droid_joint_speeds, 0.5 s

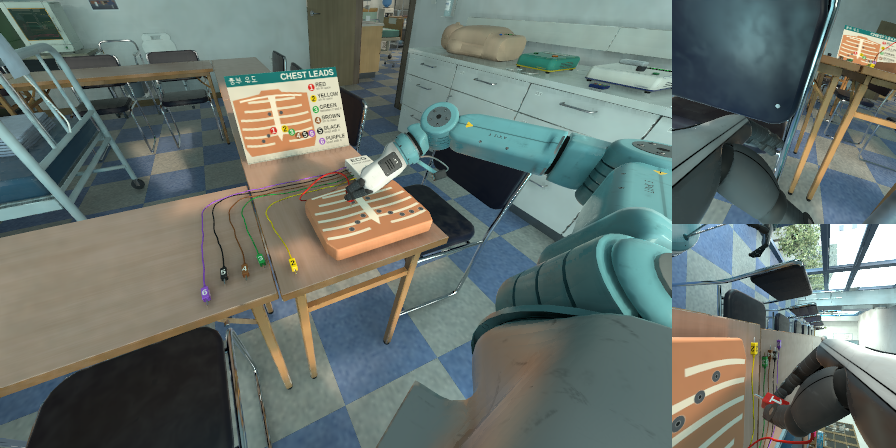R joints 128 101 -111 104 -45 57 61, 497 -435 853, 67 8 -74, -6 100 5, 2, tips 18 35 124, 16 57 125, 6 45 63. L joints -34 41 -29 114 23 13 46, 208 114 568, 6 -82 -56, -100 -7 -1, 96, tips 15 12 123, 21 -106 124, 4 -106 125. Torso joints 129. Base. Head -48 42. Camera 209 -62 1185, 50 -55 -67, -74 -67 0

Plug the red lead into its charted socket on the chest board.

[0.12, 0.15, -0.37, -0.24, 0.36, -0.02, -0.98, 1.00, 0.000, 0.000, 0.000, 0.000, 0.000, 0.000, 0.000, 0.000, 0.000, 0.01, 0.00, -0.01, -0.01, 0.00, 0.00, 0.00, 0.00, 0.000, 0.000, 0.000, 0.000, 0.000, 0.000, 0.000, 0.000, 0.000, 0.002, 0.000, 0.000, 0.000, 0.00, 0.00]
